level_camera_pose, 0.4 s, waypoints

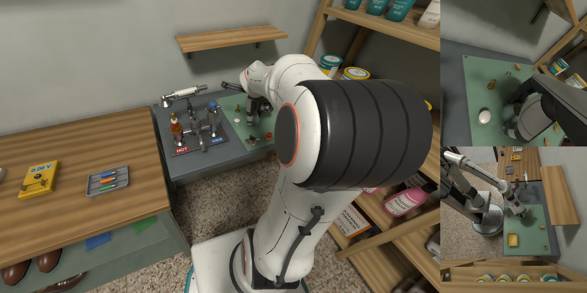R 152 528 639, 1 100 0, 45 0 89, 44, tips 21 32 176, 34 96 178, 9 98 178, -15 60 80, -31 59 73. Base. Head -17 49. Camera 1416, 0 75 66, 100 0 0
R538632410501600500545500589044t500500500i500500500m500500500r500500500l500500500 B500500500 E500500

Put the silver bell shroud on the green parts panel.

R538633410501600500545500589050t500497500i500504500m500504500l501500500
